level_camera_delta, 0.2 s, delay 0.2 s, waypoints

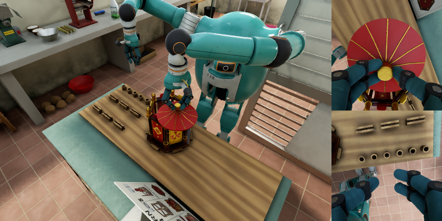R -174 487 872, 0 100 0, -68 0 73, 22, tips 0 -20 145, 12 18 146, -12 19 146. L 31 455 490, 1 100 0, -95 1 -32, 13, tips 0 16 145, 12 -15 146, -12 -15 146. Base. Camera 776, -2 70 71, 100 2 0

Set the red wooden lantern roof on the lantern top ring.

R500500499500500500499t500500500i500500500m500500500 L474505594500501500487t500485494i500511496m500513495 B499500500
